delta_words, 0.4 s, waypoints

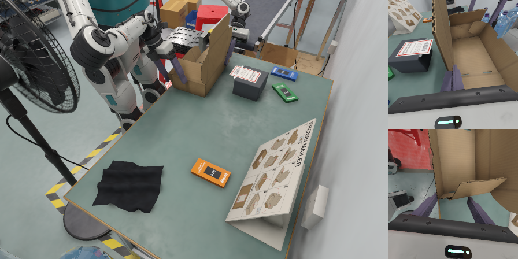R -78 613 815, 39 92 -6, 72 -35 -60, 92. L 142 627 965, -34 58 -74, -91 0 42, 2. Base. Camera 1390, 0 75 66, 100 0 0

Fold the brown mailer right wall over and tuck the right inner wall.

R right 15 up 11 near 10 tipaway 1 cw 2 tipleft 4 close 19 L left 1 down 6 near 1 ccw 1 close 2 B500500500
